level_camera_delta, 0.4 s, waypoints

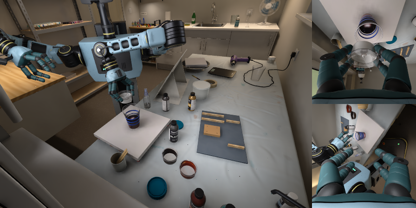R -484 227 603, 70 71 -2, -71 70 2, 48, tips 18 -32 131, 19 32 131, -19 32 131, -19 -32 131. L -169 365 601, 30 91 -29, 69 0 72, 45, tips 19 30 131, 19 -32 131, -19 -33 131, -19 32 131. Base. Camera 602, -3 57 82, 100 6 0

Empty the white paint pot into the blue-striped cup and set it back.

R500500500500500500501r500499500 L542446411499496500485t500494499i500511498m500510499r500490499
